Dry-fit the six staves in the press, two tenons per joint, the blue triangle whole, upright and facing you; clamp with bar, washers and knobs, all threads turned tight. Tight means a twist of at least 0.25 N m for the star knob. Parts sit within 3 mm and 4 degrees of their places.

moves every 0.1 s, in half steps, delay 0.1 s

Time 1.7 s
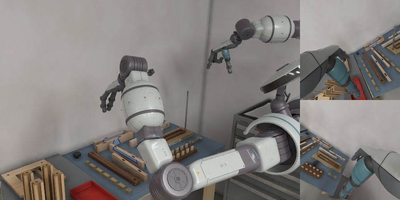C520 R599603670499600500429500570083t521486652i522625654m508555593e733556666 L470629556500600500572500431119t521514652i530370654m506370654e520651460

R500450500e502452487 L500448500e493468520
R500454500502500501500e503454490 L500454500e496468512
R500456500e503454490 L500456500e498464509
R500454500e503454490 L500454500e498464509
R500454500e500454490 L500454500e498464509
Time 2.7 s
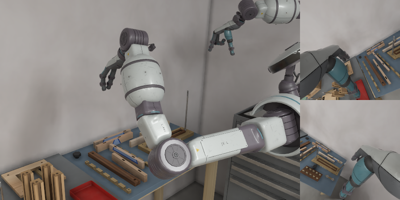C520 R599578670499600501429499570083t521486652i522625654m508555593e734531661 L470603556500600500572500431119t521514652i530370654m506370654e518632466

R500456500e503452490 L501456498e502458504
R500454500e503452490 L500454500e502456504
R501456498e503452490 L502456501e502458504
R501458498e503452490 L503456500e504458501
R501456498502500501500e504450488 L501456498e504458501
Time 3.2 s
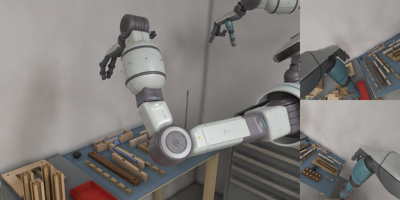C520 R599567670499600500429499570083t521486652i522625654m508555593e734518658 L470592556500600500572500431119t521514652i530370654m506370654e518621467

R501454498e504448485 L501454498e504456501
R501456498e504448485 L500454500e504456501
R501458498e502448487 L500456500e507456500
R500456500e502446487 L500456500e508456499
R500456500e502444484 L500458500e510454497
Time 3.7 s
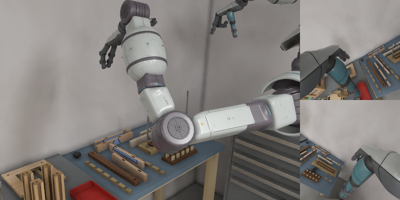C520 R599555669499600501429498570083t521486652i522625654m508555593e735505654 L470580556500600500572500431119t521514652i530370654m506370654e520609467

R500458500e502444481 L500458500e511456498
R500460500e502446481 L500460500e511458498
R499462502e500448483 L500464500e512460501
R498470503e498450483 L499472502e514462498
R495480504498500499500e496452482 L498480503e517466498
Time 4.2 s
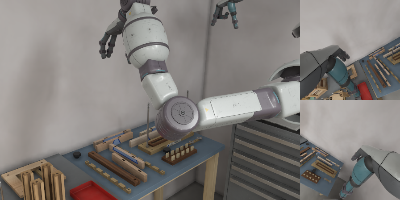C520 R599544670499600501429498570083t521486652i522625654m508555593e735491650 L470569556500600500572500431119t521514652i530370654m506370654e522598467

R495494504e493468490 L495492504498500499500e510480503
R494504505e494488498 L496504505e504496508
R495510506498500499500 L496512505498500499500
hold
hold
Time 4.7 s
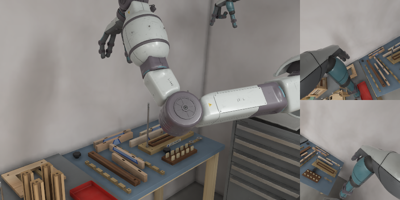C520 R598544671500600499429501570083t521486652i522625654m508555593e732484648 L469570557501600499572499431119t521514652i530370654m506370654e524594468

hold
hold
B504502500
B515508500
B530515499
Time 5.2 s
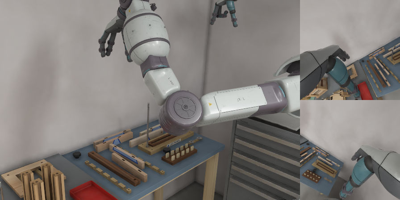C520 R598543671500600500429500570083t521486652i522625654m508555593e732484648 L469568556500600500572499431119t521514652i530370654m506370654e524594468

B542521499
B550526499
B554528499
B553527499
L505492496 B546523499
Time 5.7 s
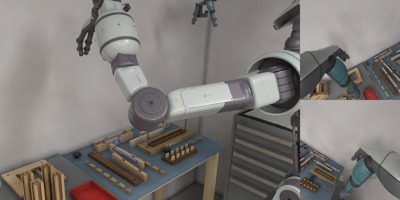C520 R571544680500600500429500570083t521486652i522625654m508555593e709484655 L442570566501600499572499430119t521514652i530370654m506370654e501594476

B536518499
B523512499
B510505500
hold
hold
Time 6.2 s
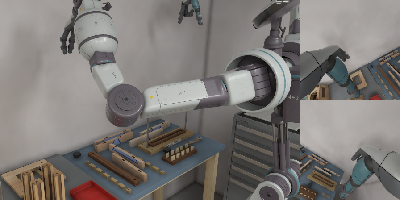C520 R556544685500600500429501570083t521486652i522625654m508555593e692484661 L427569571501600499572499430119t521514652i530370654m506370654e482594482

hold
hold
hold
hold
hold
